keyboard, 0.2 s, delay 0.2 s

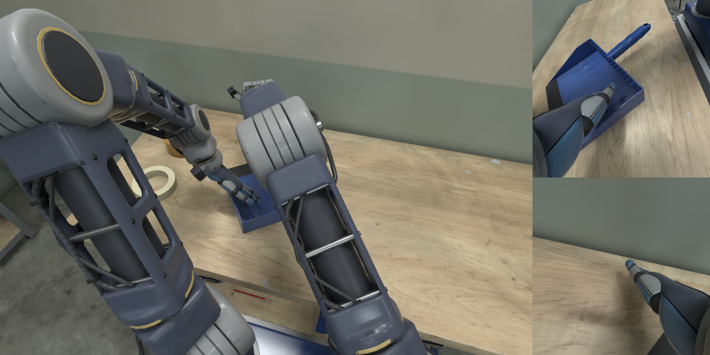R -42 565 674, -47 88 4, 65 31 69, 25, tips 47 87 63, 22 121 81, 3 129 86, -15 123 80. L -100 557 393, -22 87 -44, -88 -37 -30, 25, tips 46 -87 62, 22 -122 80, 3 -128 85, -15 -122 82. Camera 588, 0 75 66, 100 0 0

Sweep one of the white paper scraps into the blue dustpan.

R> a1 f1 s12 q8 l1 x2 L> x1 middle 0 0 1
